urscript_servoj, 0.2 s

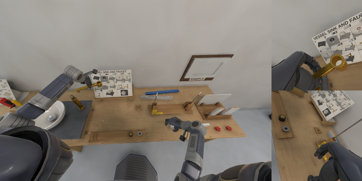R joints 61 0 -35 84 37 -76 -81, 399 -236 923, 0 0 -100, 66 75 0, 54, tips 15 12 124, 23 81 125, 6 81 125, -10 41 66, -22 39 60. L joints 69 70 -82 87 42 -71 50, 551 430 1167, 0 -1 -100, -86 -51 0, 16, tips 15 -31 124, 23 -62 125, 7 -62 125, -9 -40 59, -20 -38 54. Torso joints 822. Base. Camera 111 14 1679, 65 8 -76, 13 -99 0
servoj([1.0689, 0.0005, -0.6142, 1.4644, 0.6462, -1.3242, -1.4224]) # right
rq_move(112) # right
set_thumb([0.015, 0.012, 0.124]) # right
set_index([0.023, 0.081, 0.125]) # right
set_middle([0.006, 0.081, 0.125]) # right
set_ring([-0.010, 0.041, 0.066]) # right
set_little([-0.022, 0.039, 0.060]) # right
servoj([1.2110, 1.2176, -1.4330, 1.5230, 0.7344, -1.2368, 0.8646]) # left
rq_move(212) # left
set_thumb([0.015, -0.031, 0.124]) # left
set_index([0.023, -0.062, 0.125]) # left
set_middle([0.007, -0.062, 0.125]) # left
set_ring([-0.009, -0.040, 0.059]) # left
set_little([-0.020, -0.038, 0.054]) # left
set_torso([0.822])
set_base([0.000, 0.000, 0.0000])

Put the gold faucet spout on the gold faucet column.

servoj([1.0705, 0.0036, -0.6126, 1.4600, 0.6502, -1.3250, -1.4260]) # right
set_middle([0.006, 0.082, 0.125]) # right
set_little([-0.021, 0.039, 0.060]) # right
servoj([1.2076, 1.2197, -1.4327, 1.5266, 0.7322, -1.2422, 0.8697]) # left
rq_move(251) # left
set_thumb([0.018, -0.059, 0.113]) # left
set_index([0.021, -0.048, 0.120]) # left
set_middle([0.006, -0.049, 0.119]) # left
set_ring([-0.010, -0.040, 0.059]) # left
set_base([-0.016, 0.049, 0.0457])
